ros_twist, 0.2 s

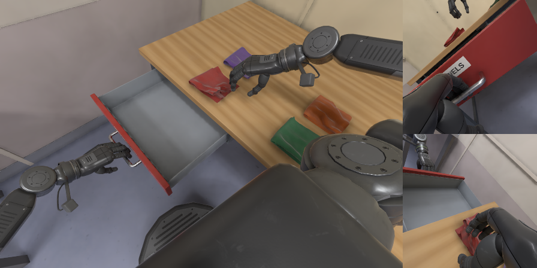R 349 -400 881, 14 12 -98, 75 64 18, 41, tips 14 19 124, 21 75 125, 4 75 126, -13 76 122, -28 78 109. L 432 40 672, 6 -41 -91, -12 90 -42, 56, tips 15 -11 124, 21 -82 125, 4 -82 125, -13 -83 122, -27 -85 109. Base. Head -34 54. Camera 109 -43 1282, 38 -33 -87, -56 -83 7

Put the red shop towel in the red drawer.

right_twist: {linear: {x: 0.000, y: 0.000, z: 0.000}, angular: {x: 0.00, y: 0.00, z: 0.00}}
right_gripper: {position: 0.041}
right_thumb: {thumb_x: 0.000, thumb_y: 0.000, thumb_z: 0.000}
right_index: {index_x: 0.000, index_y: 0.000, index_z: 0.000}
right_middle: {middle_x: 0.000, middle_y: 0.000, middle_z: 0.000}
right_ring: {ring_x: 0.000, ring_y: 0.000, ring_z: 0.000}
right_little: {little_x: 0.000, little_y: 0.000, little_z: 0.000}
left_twist: {linear: {x: -0.002, y: 0.025, z: 0.000}, angular: {x: 0.00, y: 0.00, z: 0.00}}
left_gripper: {position: 0.056}
left_thumb: {thumb_x: 0.000, thumb_y: 0.000, thumb_z: 0.000}
left_index: {index_x: 0.000, index_y: 0.000, index_z: 0.000}
left_middle: {middle_x: 0.000, middle_y: 0.000, middle_z: 0.000}
left_ring: {ring_x: 0.000, ring_y: 0.000, ring_z: 0.000}
left_little: {little_x: -0.006, little_y: -0.007, little_z: 0.001}
cmd_vel: {linear: {x: 0.000, y: 0.000}, angular: {z: 0.00}}
head: {pan: 0.00, tilt: 0.00}
